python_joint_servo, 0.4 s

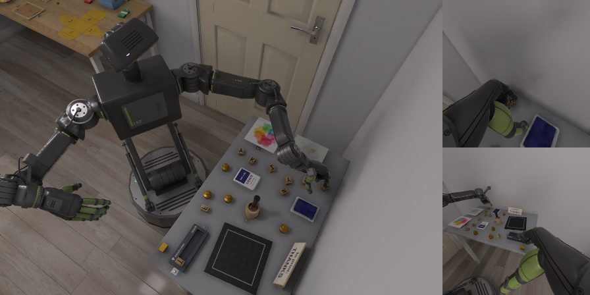R joints 67 56 -16 97 -69 101 -154, 403 -254 294, -32 51 -80, 85 53 0, 96, tips 15 -12 123, 21 106 124, 4 106 125, -13 107 122, -28 104 102. L joints 87 53 -84 74 -136 84 -61, 632 476 97, 44 -1 -90, -4 -100 0, 33, tips 16 -13 124, 15 -80 125, 6 -43 74, -10 -40 66, -21 -39 59. Torso joints 303. Base. Camera 895 -55 1113, -49 23 -84, 44 90 0
right.servo_j([1.168, 0.973, -0.285, 1.691, -1.200, 1.769, -2.682])
right.gripper.move(0.096)
right.move_thumb(0.015, -0.012, 0.123)
right.move_index(0.021, 0.106, 0.124)
right.move_middle(0.004, 0.106, 0.125)
right.move_ring(-0.013, 0.107, 0.122)
right.move_little(-0.028, 0.104, 0.102)
left.servo_j([1.516, 0.927, -1.462, 1.296, -2.381, 1.468, -1.064])
left.gripper.move(0.033)
left.move_thumb(0.016, -0.013, 0.124)
left.move_index(0.015, -0.080, 0.125)
left.move_middle(0.006, -0.043, 0.074)
left.move_ring(-0.010, -0.040, 0.066)
left.move_little(-0.021, -0.039, 0.059)
torso.move(0.303)
base.move(0.000, 0.000, 0.000)

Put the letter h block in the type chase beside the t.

left.servo_j([1.472, 0.983, -1.463, 1.191, -2.382, 1.372, -1.097])
left.move_ring(-0.010, -0.040, 0.065)
left.move_little(-0.022, -0.040, 0.058)
